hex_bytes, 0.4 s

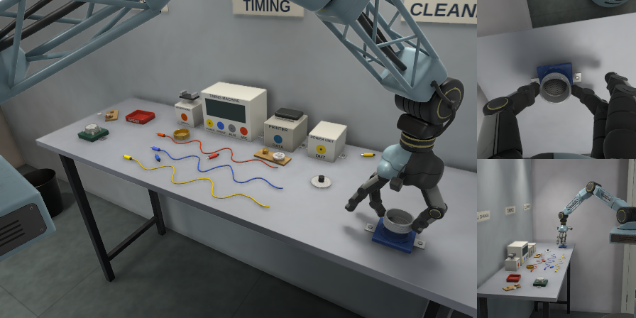R 327 512 576, 0 100 0, -73 0 68, 54, tips 0 -42 176, 30 97 176, 0 35 178, -30 97 176. Camera 578, -3 52 86, 100 5 0

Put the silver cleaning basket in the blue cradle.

7EC80E837800800800BDE800800800800800800800800800800800800
